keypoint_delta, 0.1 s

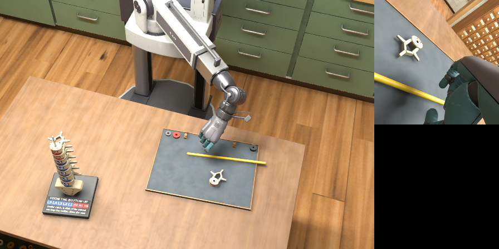R 128 1558 1058, -22 98 4, -49 -8 -87, 20, tips 17 21 105, 17 75 105, 6 36 87, -9 31 78, -19 32 70. Base. Camera 1615, 2 80 60, 100 -3 0

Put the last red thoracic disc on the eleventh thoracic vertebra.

R483495509513503494496498495t500500500i500501500m500500500r500500500l501500500 B500500500
